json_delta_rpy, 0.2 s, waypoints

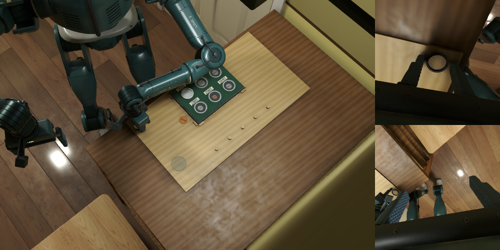R 509 -219 1095, 0 0 -100, 0 -100 0, 110. L 387 49 823, 0 1 -100, -90 -43 0, 48. Base. Camera 981 52 2141, -38 12 -92, 27 96 1

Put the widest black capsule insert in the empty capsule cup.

{"right": {"position": {"x": 0.2, "y": 0.2, "z": 0.0}}, "left": {"position": {"x": 0.0, "y": 0.1, "z": 0.1}, "rotation": {"roll": -0.4, "pitch": -0.2, "yaw": 0.0}, "grip": 0.30}, "base": {"forward": 0.1, "left": 0.0, "turn_left": 0.0}}
